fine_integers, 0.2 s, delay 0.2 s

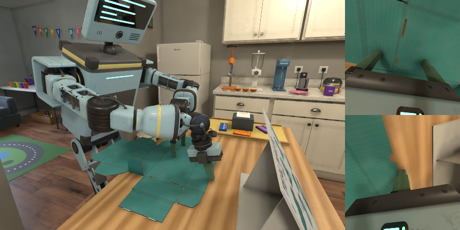R 670 -74 865, 28 5 -96, 95 16 28, 0. L 463 40 865, -1 0 -100, 18 -98 0, 110. Base. Camera 860 -606 1274, -53 79 -30, 83 55 -1
67021,-7364,86474,18944,22490,3285,0,46283,3994,86476,31273,2764,-96,10997,0,0,0

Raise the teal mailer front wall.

66205,-7502,87675,18985,22524,3235,9,46272,3976,85179,31202,2767,-202,11000,-3,-1,-1
